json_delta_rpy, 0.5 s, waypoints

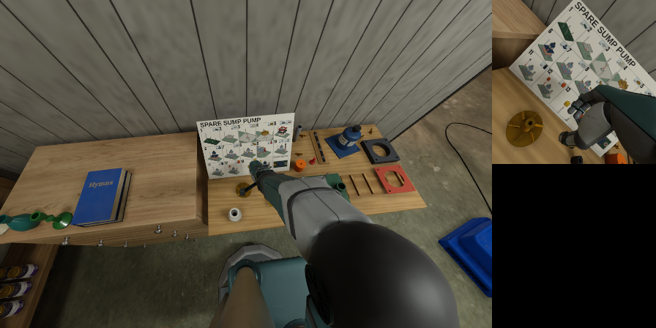R 21 523 964, 0 1 -100, -5 100 1, 36, tips 15 21 125, 24 72 126, 6 72 125. Base. Head 83 62. Camera -52 237 1635, 6 47 -88, 99 -12 0

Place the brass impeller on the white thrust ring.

{"arm": {"position": {"x": -52.0, "y": -15.3, "z": -31.4}, "rotation": {"roll": -0.3, "pitch": 0.0, "yaw": 5.3}, "thumb": {"thumb_x": -0.2, "thumb_y": -0.3, "thumb_z": -0.1}, "index": {"index_x": 0.0, "index_y": 0.1, "index_z": 0.0}, "middle": {"middle_x": 0.0, "middle_y": 0.4, "middle_z": 0.0}}, "base": {"forward": 0.1, "left": 0.0, "turn_left": 0.0}}
